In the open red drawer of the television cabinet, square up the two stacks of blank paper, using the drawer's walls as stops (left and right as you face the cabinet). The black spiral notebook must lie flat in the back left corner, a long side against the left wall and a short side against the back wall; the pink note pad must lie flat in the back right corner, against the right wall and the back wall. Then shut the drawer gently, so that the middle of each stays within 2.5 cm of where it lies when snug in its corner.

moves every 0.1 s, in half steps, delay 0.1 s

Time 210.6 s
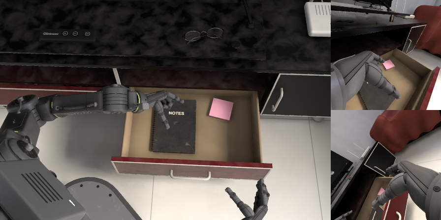C563 R542734310472507596594524526081t513490603i518589604m503590605r489590602l476588586e493755205 L497745370560571463454494412061t513511603i513411604m505463563r492466556l482468550e387735368

L560654470524504525500e572558456
L553648474521504522500
L544630480518504519500
L537612484514504514500
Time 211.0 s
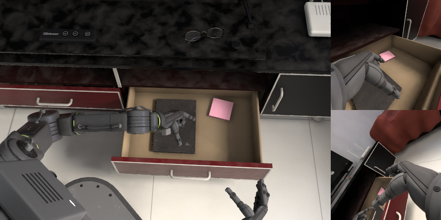C563 R542734310472507596594524526081t513490603i518589604m503590605r489590602l476588586e493755205 L506769365549582471452498412061t513511603i513411604m505463563r492466556l482468550e398745361

L526586489511502512500
L517564492507502507500
L509538497
L504520499
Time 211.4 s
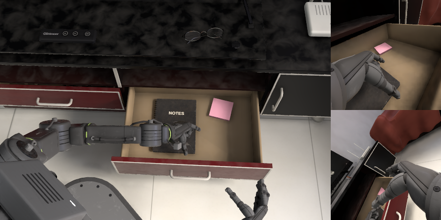C563 R542734310472507596594524526081t513490603i518589604m503590605r489590602l476588586e493755205 L511785364543587476451500413061t513511603i513411604m505463563r492466556l482468550e404749356

hold
hold
hold
hold
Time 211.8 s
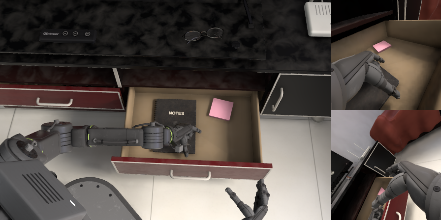C563 R542734310472507596594524526081t513490603i518589604m503590605r489590602l476588586e493755205 L511788364542588476450500413061t513511603i513411604m505463563r492466556l482468550e405750355

hold
hold
L500496500
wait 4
L499512499500504500500
L496524498500506500500
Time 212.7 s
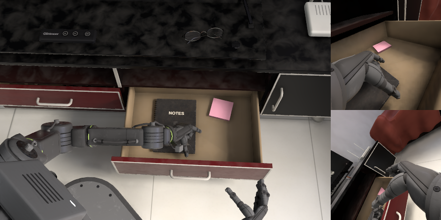C563 R542734310472507596594524526081t513490603i518589604m503590605r489590602l476588586e493755205 L511787364542588476450500413061t513511603i513411604m505463563r492466556l482468550e405750355

L491528503500508500500
L486522508500508500500
L481512512
L477504516
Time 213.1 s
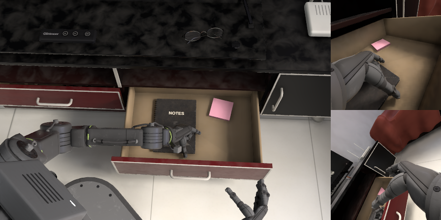C563 R542734310472507596594524526081t513490603i518589604m503590605r489590602l476588586e493755205 L510791364541588475447500415061t513511603i513411604m505463563r492466556l482468550e404750355

L467500521e471486519
L458500523501500501500
L446500530503498503500
L437500533i499500500
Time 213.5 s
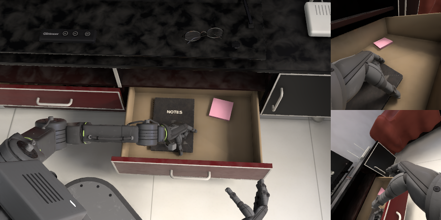C563 R542734310472507596594524526081t513490603i518589604m503590605r489590602l476588586e493756205 L506791366541588475446500416061t513511603i514411604m505463563r492466556l482468550e400748358

L434498535501498504500
L436498534
L446498530503500503500i498501500
L454498524
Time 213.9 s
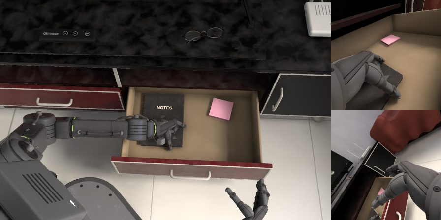C563 R542734310472507596594524526081t513490603i518589604m503590605r489590602l476588586e493756205 L497792372539589476447500415061t513511603i514410604m505463563r492466556l482468550e392744360

L464500518501500501500
L469500513
hold
hold
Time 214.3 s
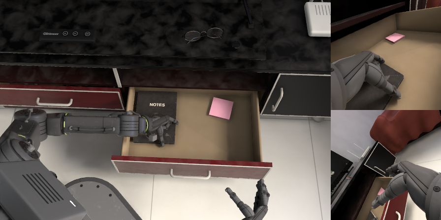C563 R542734310472507596594524526081t513490603i518589604m503590605r489590602l476588586e493756205 L491791375539589476447501415062t514512603i513411604m505463563r492466556l482468550e386742362

L503500494t498498501
L512500486
Li497501500
L509498489t498498500
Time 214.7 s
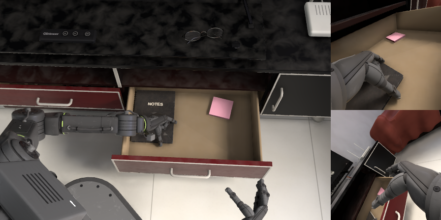C563 R542734310472507596594524526081t513490603i518589604m503590605r489590602l476588586e493756205 L490792375538589477447501415062t513511603i513410603m505463563r492466556l482468550e386741362

Lt500501500i500501500
Lt501501500i502500500
hold
Li501499500
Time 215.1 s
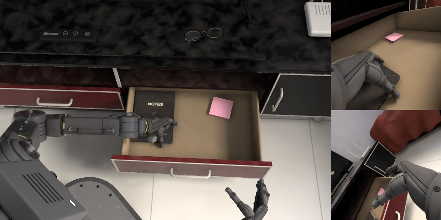C563 R542734310472507596594524526081t513490603i518589604m503590605r489590602l476588586e493756205 L491791373538589477447501415060t512510603i512412604m505463563r492466556l482468550e386742361

hold
hold
L506482494t500498501i500507502
L510466490506504500500t500493501i500513501
L517458492516516499500t500488501i500516501e508486517
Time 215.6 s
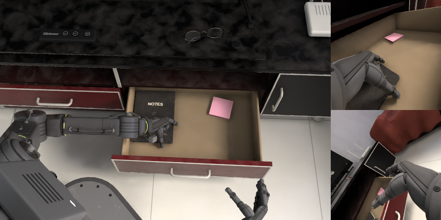C563 R542734310472507596594524526081t513490603i518589604m503590605r489590602l476588586e493756205 L491791373538589477447501415058t513510603i513415605m505463563r492466556l482468550e386742361

L524462499528530498500t500488501i500512500e511482523
L535470511542542498500i500511500e518478527
L546478519552550497500t500496499i500506500e528480529
L557482525559552498500t500497498i500505500
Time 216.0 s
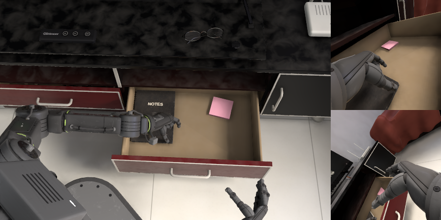C563 R542734310472507596594524526081t513490603i518589604m503590605r489590602l476588586e493756205 L495785373536592485435513425036t513496606i513432605m505463563r492466556l482468550e388740364

L567488530564554500500t500492499
L574492531565554501500t500497500i500501500
L579498533566552503500t500490500i501512499m500500499r500500499l500499499
L581500530568552504500t500498500i500501500m501500500r500500499
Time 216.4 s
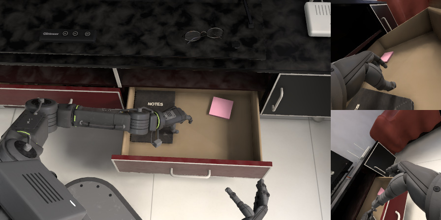C563 R542734310472507596594524526081t513490603i518589604m503590605r489590602l476588586e493756205 L505784378534594506417533454030t513491605i513435605m505463563r492466556l482468550e395738368

L581502527566552506500t500495500i500504500
L577504526568552507500t500499500i499494500r500500501
L572504526566552509500r500500501
L565502524565554510500m499500500
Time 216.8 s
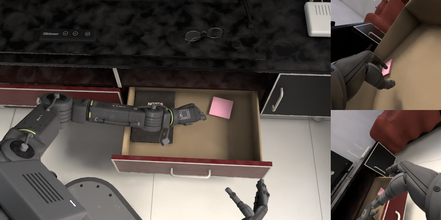C563 R542734310472507596594524526081t513490603i518589604m503590605r489590602l476588586e493756205 L518784383536589528409540492024t513487605i513437605m506463562r492466555l482467550e407736371

L556500521562556513500i500499500
L545498521561556514500
L535498519559558515500
L524498519555558517500
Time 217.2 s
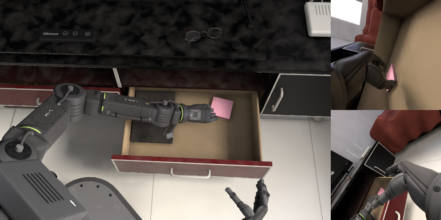C563 R542734310472507596594524526081t513490603i518589604m503590605r489590602l476588586e493756205 L526784387542579545410530531025t513486605i513435605m505463562r492466556l482467550e417730374

L512498519549556517500
L504500518542550515500
L498502516535542513500
L495510513525532512500
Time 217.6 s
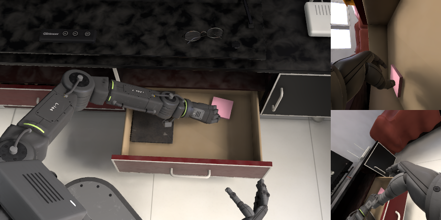C563 R542734310472507596594524526081t513490603i518589604m503590605r489590602l476588586e493756205 L529784390550569551422511561025t513486605i513435605m505463562r492466556l482467550e425719379

L494516508517524509500
hold
hold
hold
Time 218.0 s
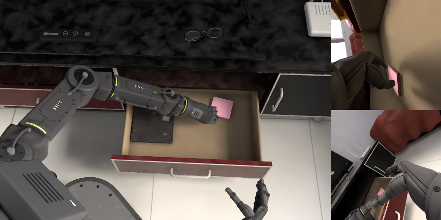C563 R542734310472507596594524526081t513490603i518589604m503590605r489590602l476588586e493756205 L528786391554567551430501571025t513486605i513435605m505463562r492466556l482467550e428715380

hold
hold
L500512500
L501524501499502501500
L504530504
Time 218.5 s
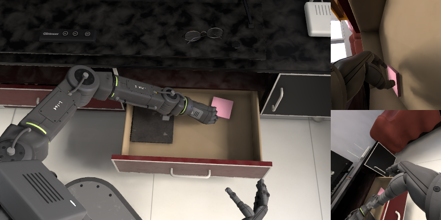C563 R542734310472507596594524526081t513490603i518589604m503590605r489590602l476588586e493755205 L528787392554567551430501572025t513486605i513435605m505463562r492466556l482467550e429715380

L511526509498502504500
L515518510
L520508509500498500500
L518502510501494499500
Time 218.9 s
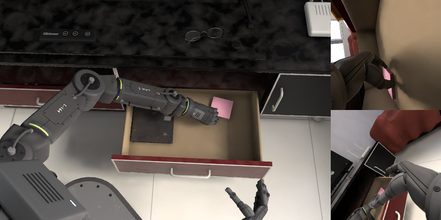C563 R542734310472507596594524526081t513490603i518589604m503590605r489590602l476588586e493756205 L530791393553568550431500573025t513486605i513435605m505463562r492466556l482467550e432717377

L520500509504488496500
L521500513506484494500
L525500515507478493500
L529498516509476492500
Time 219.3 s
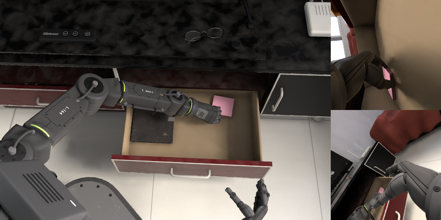C563 R542734310472507596594524526081t513490603i518589604m503590605r489590602l476588586e493756205 L533792395551566554427501568025t513486605i513435605m505463562r492466556l482467550e435719375

L535500516510474493500
L548500512509480495500
L558500508
L561498503503494497500
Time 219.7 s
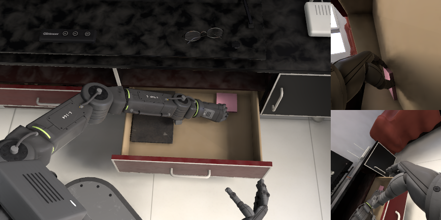C563 R542734310472507596594524526081t513490603i518589604m503590605r489590602l476588586e493756205 L539792397547562563419500559025t513486605i513435605m505463562r492466556l482467550e438724371

L557498501
L548498498
L540498498
L533498499
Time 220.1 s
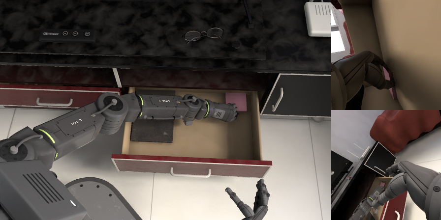C563 R542734310472507596594524526081t513490603i518589604m503590605r489590602l476588586e493756205 L547792397546562564419501558025t513487605i513434605m505463562r492466556l482467550e449725362

L525496501
L517496500
hold
Li500502501
